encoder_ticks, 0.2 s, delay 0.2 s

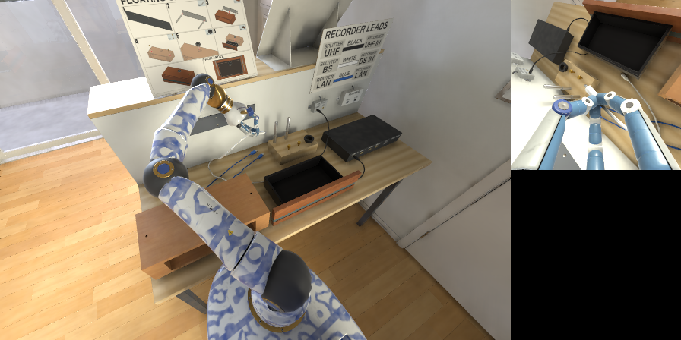R joints -28 72 -95 73 -144 -83 52, 530 -243 1042, -28 -59 -76, 8 77 -63, 0, tips 0 -4 144, 8 3 146, -8 3 146. Torso joints 501. Base. Camera 6 107 1523, 55 -37 -75, -55 -83 0
1732,2865,972,2881,411,1106,2641,0,0,-4,144,8,3,146,-8,3,146,501,0,0,2048

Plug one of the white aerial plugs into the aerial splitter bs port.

1678,2784,868,2914,409,1147,2489,40,0,22,125,-26,-15,113,27,-15,112,502,0,0,2048
